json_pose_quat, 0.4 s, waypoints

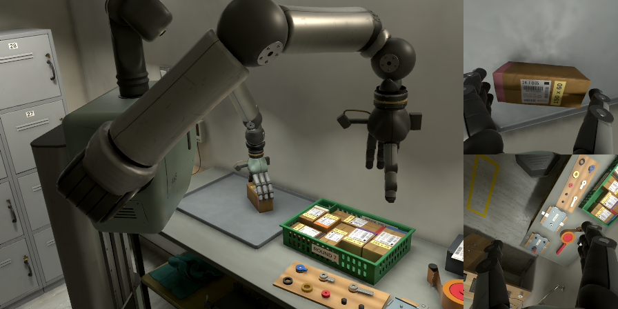R 560 0 477, 0 0 -100, 0 100 0, 126, tips 0 -75 145, 23 74 147, 0 74 147, -23 74 147. L 190 739 70, 0 -1 -100, -47 88 -1, 126, tips 0 89 137, 23 -89 137, 0 -88 138, -23 -88 138. Base. Camera 430 -842 869, -19 91 -37, 98 18 -7
{"right": {"position": [0.560, 0.000, 0.477], "rotation": [0.001, 0.000, -1.000, 0.001], "gripper": 0.126, "thumb": [0.000, -0.075, 0.145], "index": [0.023, 0.074, 0.147], "middle": [0.000, 0.074, 0.147], "ring": [-0.023, 0.074, 0.147]}, "left": {"position": [0.190, 0.739, 0.070], "rotation": [0.001, -0.244, 0.970, -0.004], "gripper": 0.126, "thumb": [0.000, 0.089, 0.137], "index": [0.023, -0.089, 0.137], "middle": [0.000, -0.088, 0.138], "ring": [-0.023, -0.088, 0.138]}, "base": [0.000, 0.000, 0.000]}

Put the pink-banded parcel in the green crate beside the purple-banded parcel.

{"right": {"position": [0.560, -0.001, 0.477], "rotation": [0.000, 0.000, -1.000, 0.001]}, "left": {"position": [0.189, 0.738, 0.067], "rotation": [0.003, -0.244, 0.970, -0.003], "thumb": [0.000, 0.081, 0.143], "index": [0.023, -0.080, 0.144], "middle": [0.000, -0.079, 0.144], "ring": [-0.023, -0.077, 0.145]}}
